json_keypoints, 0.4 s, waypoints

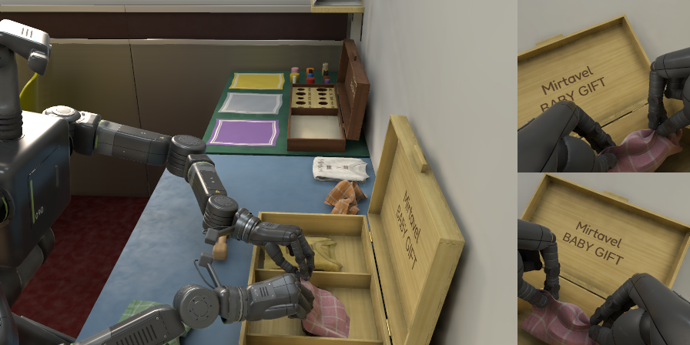R 696 -210 886, 56 37 -74, 77 9 63, 0, tips 19 36 125, 24 49 125, 6 42 123, -10 43 56, -22 42 51. L 695 -119 887, 56 -37 -74, -77 9 -63, 0, tips 16 -37 125, 23 -51 126, 6 -50 126, -10 -43 56, -22 -42 51. Base. Camera 680 -944 1561, -8 88 -47, 100 8 -1
{"right": {"points": [628.6, -254.3, 974.9, 688.5, -210.4, 880.2, 703.9, -208.7, 892.8], "thumb": [18.7, 36.1, 124.6], "index": [24.0, 48.6, 125.2], "middle": [5.5, 42.1, 122.9], "ring": [-9.7, 42.9, 55.9], "little": [-21.7, 41.5, 51.3]}, "left": {"points": [627.4, -74.4, 975.7, 687.4, -118.1, 880.9, 702.7, -119.9, 893.5], "thumb": [15.8, -36.9, 124.8], "index": [22.5, -50.7, 125.8], "middle": [6.4, -49.6, 126.4], "ring": [-10.0, -43.0, 55.9], "little": [-21.9, -42.3, 51.1]}, "base": [0.0, 0.0, 0.000]}

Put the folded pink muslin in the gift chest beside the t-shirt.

{"right": {"points": [617.0, -253.5, 964.4, 669.3, -209.8, 865.0, 685.8, -207.9, 876.6], "thumb": [19.5, 68.8, 108.7], "index": [18.8, 33.4, 117.7], "middle": [4.1, 31.3, 115.7], "ring": [-10.2, 42.4, 56.1], "little": [-21.3, 41.5, 51.3]}, "left": {"points": [616.0, -75.2, 965.3, 668.9, -117.8, 865.9, 685.2, -119.7, 877.3], "thumb": [19.6, -70.2, 108.1], "index": [19.1, -33.6, 117.7], "middle": [3.8, -33.0, 115.2], "ring": [-10.3, -42.5, 56.2], "little": [-21.5, -42.0, 51.2]}, "base": [-0.1, 0.1, 0.000]}
